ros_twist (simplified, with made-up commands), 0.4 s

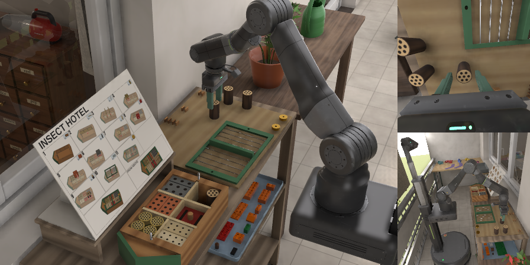R 594 -295 916, 0 0 -100, 7 100 0, 54. Base. Camera -94 1282 1995, 35 -74 -58, -90 -43 0

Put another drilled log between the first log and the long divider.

twist: {linear: {x: 0.002, y: 0.000, z: -0.001}, angular: {x: -0.01, y: 0.00, z: 0.00}}
gripper: {position: 0.014}
cmd_vel: {linear: {x: 0.000, y: 0.000}, angular: {z: 0.000}}
